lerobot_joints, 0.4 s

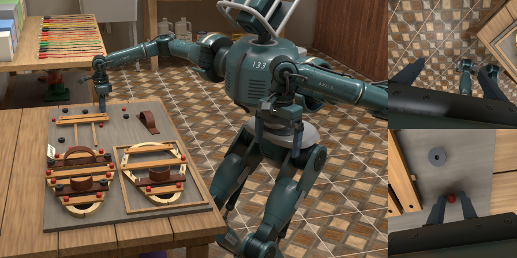R joints 103 104 -117 68 -88 76 -10, 226 -720 29, 0 -1 -100, -43 -90 1, 31. L joints 117 72 -93 111 107 -108 42, 380 342 274, 0 0 -100, 0 -100 0, 110. Torso joints 256. Base. Camera 1371 1055 855, -63 -66 -41, -72 69 0
{"right_j1.pos": 103.4, "right_j2.pos": 103.5, "right_j3.pos": -117.0, "right_j4.pos": 68.0, "right_j5.pos": -87.9, "right_j6.pos": 75.5, "right_j7.pos": -9.7, "right_grip.pos": 28, "left_j1.pos": 117.4, "left_j2.pos": 71.5, "left_j3.pos": -93.3, "left_j4.pos": 110.6, "left_j5.pos": 106.7, "left_j6.pos": -107.8, "left_j7.pos": 41.5, "left_grip.pos": 100, "t1.pos": 255.7, "forward.pos": 0.0, "left.pos": 0.0, "turn_left.pos": 0.0}

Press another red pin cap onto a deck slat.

{"right_j1.pos": 103.4, "right_j2.pos": 103.5, "right_j3.pos": -116.9, "right_j4.pos": 67.9, "right_j5.pos": -87.9, "right_j6.pos": 75.6, "right_j7.pos": -9.7, "right_grip.pos": 0, "left_j1.pos": 117.4, "left_j2.pos": 71.5, "left_j3.pos": -93.3, "left_j4.pos": 110.7, "left_j5.pos": 106.7, "left_j6.pos": -107.8, "left_j7.pos": 41.6, "left_grip.pos": 100, "t1.pos": 255.7, "forward.pos": 0.0, "left.pos": -0.1, "turn_left.pos": 0.0}
